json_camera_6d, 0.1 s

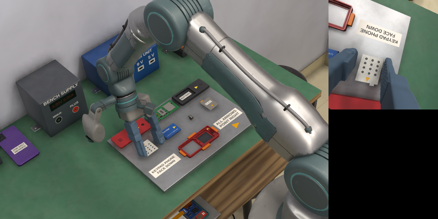R -56 112 1496, 28 89 36, -76 44 -48, 47. Camera 1173, -9 -70 -71
{"arm": {"position": [-0.056, 0.112, 1.496], "rotation": [0.588, 0.142, -0.797, -0.759, 0.437, -0.482], "gripper": 0.047}}

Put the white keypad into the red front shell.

{"arm": {"position": [-0.056, 0.112, 1.495], "rotation": [0.588, 0.143, -0.796, -0.759, 0.437, -0.482], "gripper": 0.036}}
